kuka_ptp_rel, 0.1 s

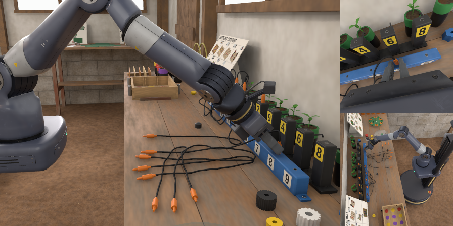R joints 25 59 62 46 25 -63, 733 -244 65, 70 0 -71, 1 -100 0, 17. Torso joints 484. Base. Camera 391 -924 373, 12 95 -30, 99 -12 0

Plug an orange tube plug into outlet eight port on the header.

PTP_REL {A1 0.05, A2 0.01, A3 -0.06, A4 -0.04, A5 0.07, A6 0.02}
GRIP(25.7)
